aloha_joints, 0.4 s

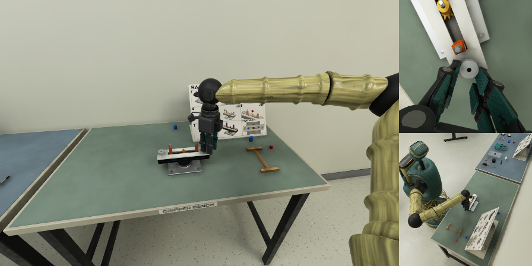R joints 124 49 67 116 111 84 16, 639 -188 93, 0 0 -100, 72 -70 0, 27. Torso joints 467. Head -14 32. Camera 137 -23 488, 82 -21 -53, -24 -97 0
[2.170, 0.855, 1.170, 2.027, 1.943, 1.473, 0.276, 0.24, 0.467, -0.247, 0.556]

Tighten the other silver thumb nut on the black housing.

[2.192, 0.846, 1.143, 2.033, 1.957, 1.454, 0.556, 0.34, 0.467, -0.246, 0.556]
